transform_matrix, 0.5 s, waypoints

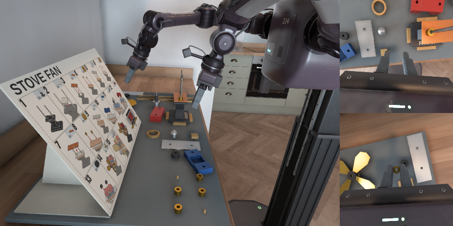R 695 -186 108, 45 -7 -89, -14 -99 1, 15. L 412 112 124, 28 -7 -96, -17 -99 3, 27. Base. Camera 499 789 381, -1 -91 -40, -100 -2 5
right matrix: 0.881 -0.142 0.451 0.695 -0.123 -0.990 -0.071 -0.186 0.457 0.007 -0.890 0.108; gripper: 0.015
left matrix: 0.947 -0.168 0.275 0.412 -0.154 -0.985 -0.074 0.112 0.284 0.028 -0.959 0.124; gripper: 0.027
base: 0.000 0.000 0.000

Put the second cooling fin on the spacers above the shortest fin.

right matrix: 0.897 0.034 0.440 0.588 0.031 -0.999 0.013 -0.135 0.440 0.002 -0.898 0.181; gripper: 0.000
left matrix: 1.000 -0.010 0.011 0.454 -0.010 -1.000 -0.003 0.203 0.011 0.003 -1.000 0.060; gripper: 0.062
